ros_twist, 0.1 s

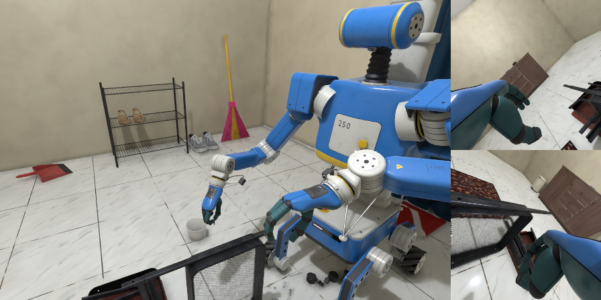R 539 -249 349, -4 2 -100, 94 34 -3, 0, tips 17 35 106, 19 54 108, 7 45 64. L 602 128 594, 40 -13 -91, -86 28 -42, 50, tips 15 -15 124, 22 -79 125, 4 -80 125. Base. Camera 956 411 983, -54 -74 -40, -81 59 0

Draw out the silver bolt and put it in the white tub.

right_twist: {linear: {x: -0.005, y: -0.151, z: -0.049}, angular: {x: -0.03, y: -0.11, z: -0.66}}
right_gripper: {position: 0.000}
right_thumb: {thumb_x: 0.000, thumb_y: 0.000, thumb_z: 0.000}
right_index: {index_x: 0.000, index_y: 0.000, index_z: 0.000}
right_middle: {middle_x: 0.000, middle_y: 0.000, middle_z: 0.000}
left_twist: {linear: {x: 0.000, y: 0.000, z: 0.000}, angular: {x: 0.00, y: 0.00, z: 0.00}}
left_gripper: {position: 0.050}
left_thumb: {thumb_x: 0.000, thumb_y: 0.000, thumb_z: 0.000}
left_index: {index_x: 0.000, index_y: 0.000, index_z: 0.000}
left_middle: {middle_x: 0.000, middle_y: 0.000, middle_z: 0.000}
cmd_vel: {linear: {x: 0.000, y: 0.000}, angular: {z: 0.00}}
